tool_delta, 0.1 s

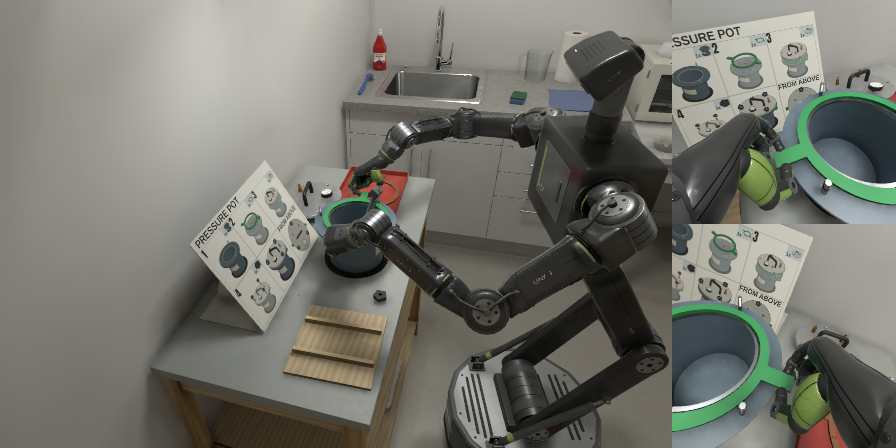R 51 774 1201, -8 94 -34, -96 2 28, 8, tips 18 30 107, 18 62 108, 6 45 63, -10 43 56, -22 42 51. L -15 774 966, 14 87 48, 96 1 -29, 8, tips 17 -30 107, 18 -62 108, 6 -45 63, -10 -43 56, -22 -42 51. Base. Camera 910, -3 59 81, 100 5 0

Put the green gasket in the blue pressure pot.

R498500506500500500492t500508496i502490495m500500500r500500500l501499501 L496501505500500500492t500493496i502511494m500500500r500500500l501500500 B500500500
